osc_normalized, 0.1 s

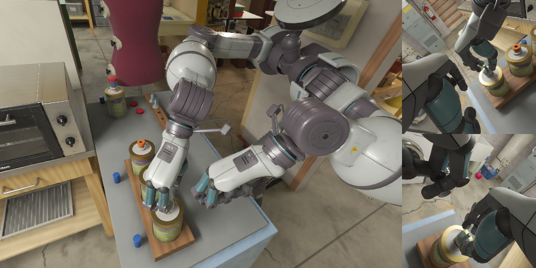R 734 473 199, 1 1 -100, 69 72 1, 24, tips 22 34 153, 34 79 155, 9 79 154. L 618 538 252, 0 0 -100, -100 -3 0, 23, tips 24 -28 133, 25 -88 135, 9 -54 92. Camera 783 772 673, -27 -71 -64, -96 27 11

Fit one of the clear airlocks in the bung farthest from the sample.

[0.000, 0.000, 0.000, 0.000, 0.000, 0.000, 0.58, 0.000, 0.000, 0.000, 0.000, 0.000, 0.000, 0.001, 0.007, 0.000, 0.000, 0.000, 0.000, 0.000, 0.000, 0.000, 0.60, 0.000, 0.000, 0.000, 0.000, 0.000, 0.000, 0.000, 0.000, 0.000]
